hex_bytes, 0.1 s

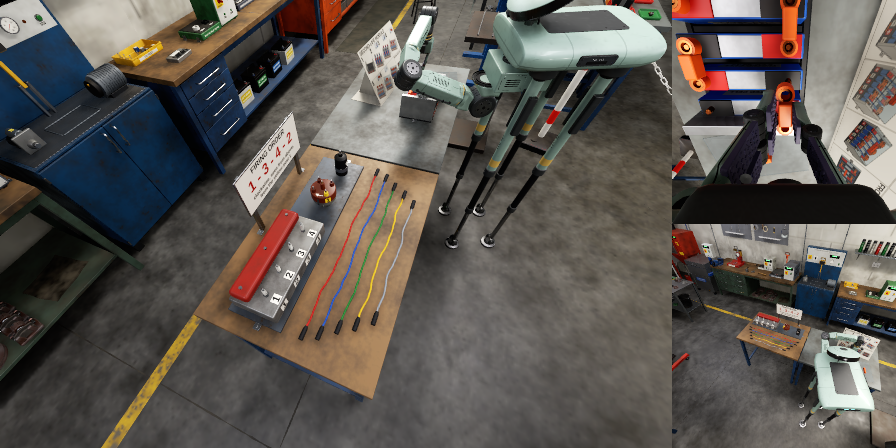R 394 789 1533, 0 100 0, -92 0 39, 16. Base. Camera 947, -6 82 57, 100 7 0

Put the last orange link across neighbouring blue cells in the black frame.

800800800800800800EF3800800800
